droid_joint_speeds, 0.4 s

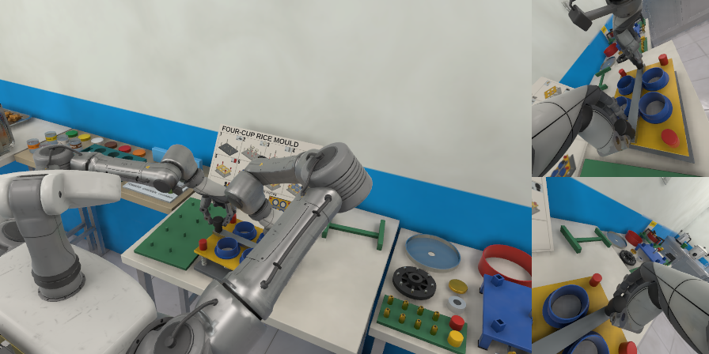R joints 114 39 -111 97 -93 83 -49, 601 -111 136, 0 1 -100, 58 -82 0, 26, tips 15 29 134, 26 72 136, 7 71 135, -11 44 64. L joints 69 62 -63 123 74 -57 23, 602 114 136, 0 1 -100, -58 82 1, 26, tips 15 -30 134, 26 -72 135, 6 -72 135, -11 -44 65. Torso joints 663. Base. Camera -171 -496 893, 74 42 -52, 51 -86 3

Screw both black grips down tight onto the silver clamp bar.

[-0.18, -0.28, -0.07, -0.83, 0.91, 0.64, 1.15, 0.89, 0.000, 0.000, 0.000, 0.000, 0.000, 0.000, 0.000, 0.000, 0.000, 0.000, 0.003, -0.007, 0.13, -0.34, 0.24, -0.84, 1.57, -0.71, -2.74, 0.90, 0.000, 0.000, 0.000, 0.000, 0.003, 0.000, 0.000, 0.000, 0.000, 0.000, -0.003, -0.007, 0.002, 0.000, 0.000, 0.000]
